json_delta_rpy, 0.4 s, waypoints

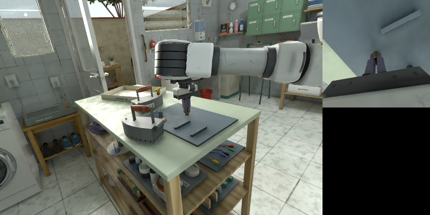R 729 -146 43, 0 0 -100, 42 91 0, 6. Base. Camera 313 513 365, 62 -70 -35, -77 -62 -11

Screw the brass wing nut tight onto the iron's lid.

{"arm": {"position": {"x": 39.1, "y": 45.7, "z": 46.8}, "rotation": {"roll": 0.1, "pitch": -0.1, "yaw": 19.0}, "grip": 0.00}}
